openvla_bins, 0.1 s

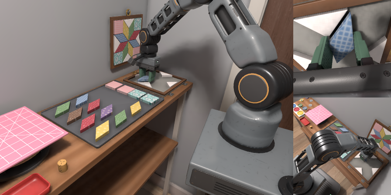R 2 -95 974, -6 88 47, -83 -31 47, 39. Camera 409, 7 -88 -47

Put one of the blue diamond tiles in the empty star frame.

128 128 128 128 128 128 101
